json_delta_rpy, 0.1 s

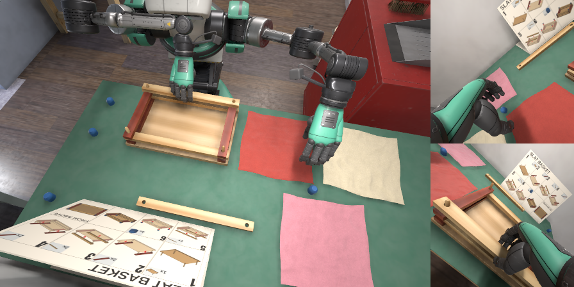R 483 57 884, -1 0 -100, 100 1 -1, 23, tips 15 25 125, 21 64 125, 4 63 125, -13 60 122, -27 60 110. L 697 422 961, 0 0 -100, -99 14 0, 59, tips 15 -10 124, 21 -84 126, 4 -84 125, -13 -85 122, -28 -87 109. Base. Camera 1012 198 1511, -48 -4 -88, -10 99 1

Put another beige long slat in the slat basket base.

{"right": {"grip": 0.26, "thumb": {"thumb_x": 0.0, "thumb_y": -1.6, "thumb_z": 0.2}, "index": {"index_x": -0.2, "index_y": 1.2, "index_z": -0.3}, "middle": {"middle_x": -0.1, "middle_y": 1.7, "middle_z": 0.2}, "ring": {"ring_x": -0.1, "ring_y": 1.2, "ring_z": -0.3}, "little": {"little_x": -0.1, "little_y": 1.5, "little_z": 0.0}}}
